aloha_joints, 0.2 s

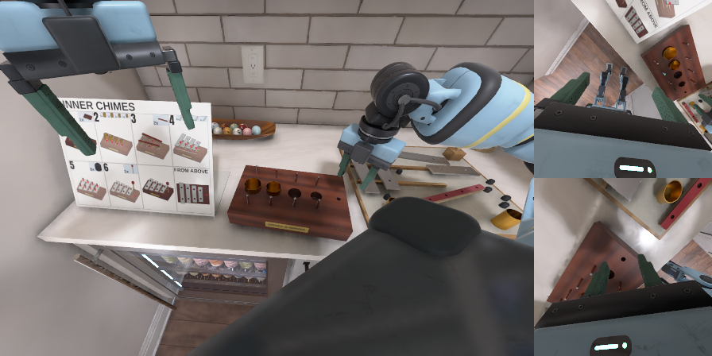R joints 113 88 -75 132 -80 101 -57, 329 -388 126, 1 0 -100, -97 -23 -1, 50. L joints 147 9 -88 80 122 -102 75, 432 -5 318, 0 0 -100, 0 -100 0, 110. Torso joints 439. Base. Camera 166 -41 440, 61 -36 -71, -51 -86 0
[2.561, 0.159, -1.540, 1.394, 2.133, -1.778, 1.307, 1.00, 1.977, 1.528, -1.310, 2.308, -1.390, 1.761, -1.002, 0.46, 0.439, 0.000, 0.000, 0.000]

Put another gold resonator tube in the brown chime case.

[2.560, 0.159, -1.541, 1.395, 2.133, -1.778, 1.307, 1.00, 1.999, 1.748, -1.335, 2.332, -1.390, 1.758, -1.255, 0.46, 0.440, 0.000, 0.000, 0.000]
